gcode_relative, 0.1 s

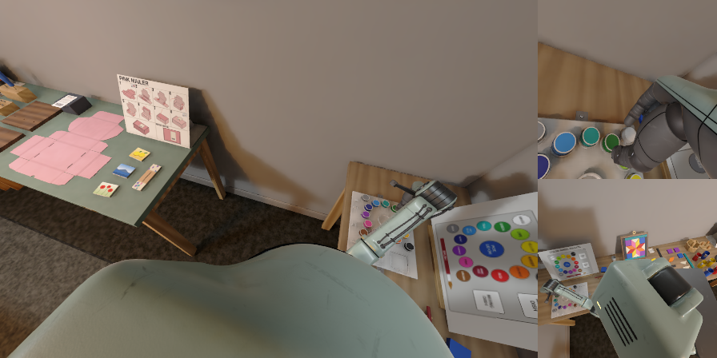R 679 -250 70, 1 0 -100, 95 -31 0, 23, tips 19 27 149, 20 85 150, 8 53 85, -13 49 75. Base. Camera 92 36 765, 49 29 -82, 51 -86 0

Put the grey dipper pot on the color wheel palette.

G91 G1 X-0.1 Y0.0 Z1.0 A0.0 B0.0 C0.0 S22.2
M100 (middle) 0.0 -1.7 1.9
